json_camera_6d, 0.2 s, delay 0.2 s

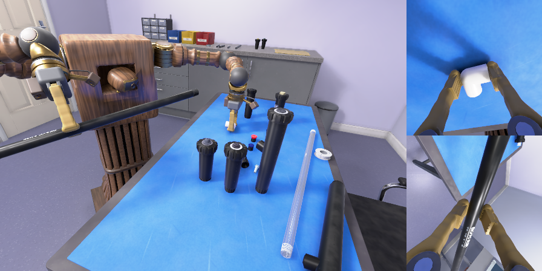R -285 -17 433, 41 90 -11, 39 -28 -88, 20. L 128 -45 879, -4 86 51, -34 46 -82, 42. Camera 418, 4 -86 -50
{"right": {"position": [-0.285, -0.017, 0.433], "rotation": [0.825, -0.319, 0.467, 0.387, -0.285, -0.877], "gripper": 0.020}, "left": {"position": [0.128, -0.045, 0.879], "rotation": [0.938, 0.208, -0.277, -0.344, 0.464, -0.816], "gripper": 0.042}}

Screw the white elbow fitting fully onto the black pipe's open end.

{"right": {"position": [-0.285, -0.018, 0.433], "rotation": [0.825, -0.318, 0.467, 0.387, -0.286, -0.877], "gripper": 0.000}, "left": {"position": [0.118, -0.082, 0.842], "rotation": [0.955, 0.232, -0.183, -0.266, 0.403, -0.876], "gripper": 0.033}}
